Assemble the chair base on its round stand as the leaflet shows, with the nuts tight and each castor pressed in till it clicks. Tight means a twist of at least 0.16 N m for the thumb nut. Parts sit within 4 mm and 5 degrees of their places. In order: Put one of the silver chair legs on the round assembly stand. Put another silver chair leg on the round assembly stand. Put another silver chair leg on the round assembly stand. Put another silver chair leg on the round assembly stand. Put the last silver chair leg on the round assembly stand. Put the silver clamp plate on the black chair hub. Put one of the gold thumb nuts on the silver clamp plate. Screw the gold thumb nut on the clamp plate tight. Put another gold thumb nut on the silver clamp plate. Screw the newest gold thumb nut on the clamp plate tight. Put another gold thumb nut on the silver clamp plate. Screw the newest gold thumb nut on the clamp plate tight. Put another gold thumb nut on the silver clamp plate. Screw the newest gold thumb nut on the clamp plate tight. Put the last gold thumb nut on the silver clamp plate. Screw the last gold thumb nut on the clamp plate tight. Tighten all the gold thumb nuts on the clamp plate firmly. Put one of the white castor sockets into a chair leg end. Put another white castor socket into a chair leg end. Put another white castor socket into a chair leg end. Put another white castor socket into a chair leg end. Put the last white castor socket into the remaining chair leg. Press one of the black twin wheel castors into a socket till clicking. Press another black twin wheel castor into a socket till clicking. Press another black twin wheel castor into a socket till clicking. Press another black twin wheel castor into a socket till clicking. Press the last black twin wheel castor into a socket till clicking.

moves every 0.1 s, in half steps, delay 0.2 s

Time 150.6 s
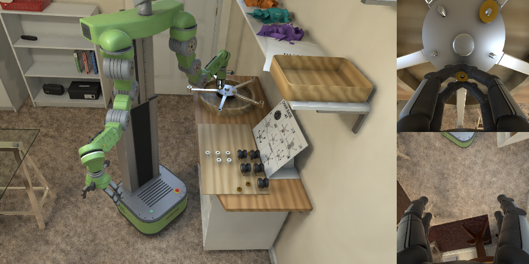C540 R414746430500600500598500480126t518426647i518574647m482574647r482426647e421702504 L560770698500600500505500400000t519503645i518494646m482497646r482503646e515720636

hold
L497498500
hold
Lt500498499i500503498m500504498r500496498
Lt500498500i500503499m500503499
hold
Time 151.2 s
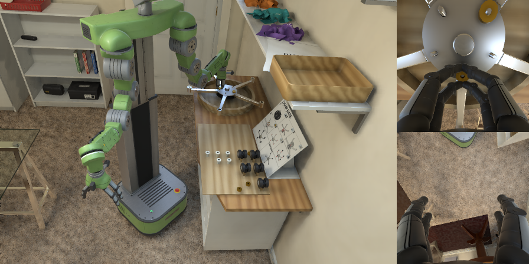C540 R414746430500600500598500480126t518426647i518574647m482574647r482426647e421702504 L560770698500600500505500400000t519503645i518494646m482497646r482503646e515720636

L497500500t499497499i500505498m500505498r500494498
L497504500500502500500t499495498i500507497m500507497r500492497
L497508500500504500500
Li500508497m500508497r500491496
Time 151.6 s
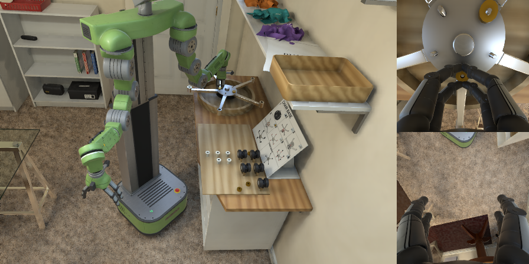C540 R414746430500600500598500480126t518426647i518574647m482574647r482426647e421702504 L560770698501600500505500400000t519502646i518494646m482496646r482503646e515720636

L496504499500508500500t499494497i500510495m500511495r500488494
L496504499500546500500t499493496i500511495m500512494r500487493
L496504499500586500500r500486493
L496504499500606500500i500512495
